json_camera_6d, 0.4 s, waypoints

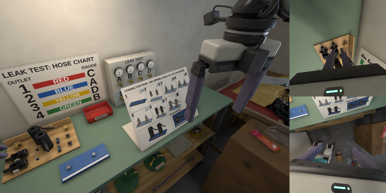R 173 37 333, 0 83 56, 97 -13 19, 128. L -562 219 530, 12 45 88, -53 -72 44, 24. Base. Camera 557, 0 -83 -56
{"right": {"position": [0.173, 0.037, 0.333], "rotation": [-0.231, -0.548, 0.804, 0.973, -0.129, 0.191], "gripper": 0.128}, "left": {"position": [-0.562, 0.219, 0.530], "rotation": [-0.838, 0.522, -0.157, -0.533, -0.723, 0.439], "gripper": 0.024}, "base": [0.000, 0.000, 0.000]}

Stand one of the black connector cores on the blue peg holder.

{"right": {"position": [0.174, 0.037, 0.333], "rotation": [-0.231, -0.548, 0.804, 0.973, -0.130, 0.191], "gripper": 0.128}, "left": {"position": [-0.568, 0.259, 0.552], "rotation": [-0.830, 0.532, -0.167, -0.545, -0.712, 0.442], "gripper": 0.024}, "base": [0.000, 0.000, 0.000]}
